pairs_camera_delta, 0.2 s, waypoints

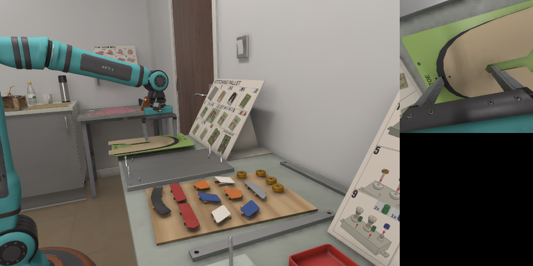R -162 10 1086, 6 97 24, -94 14 -30, 110. Camera 310, -4 -97 -24

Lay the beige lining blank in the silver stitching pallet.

position x=+1 y=+13 z=+4 rotation rx=+0.0 ry=+0.0 rz=-0.1
